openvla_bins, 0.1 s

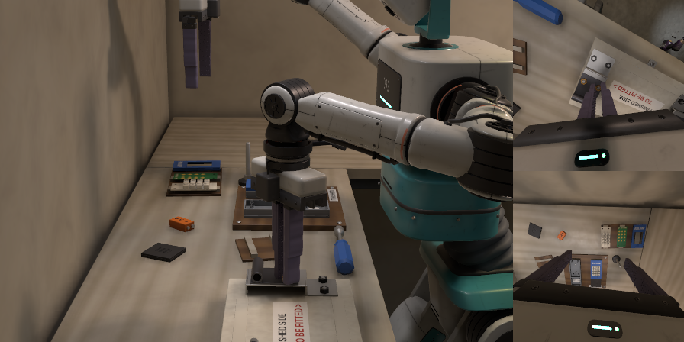R -120 -197 1702, 0 96 28, 14 -28 95, 128. L 46 151 1223, 0 96 28, 54 24 -81, 12. Base. Camera 560, 0 -96 -28

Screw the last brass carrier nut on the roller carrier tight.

128 128 128 128 128 128 255 128 128 128 128 138 131 0 128 128 128
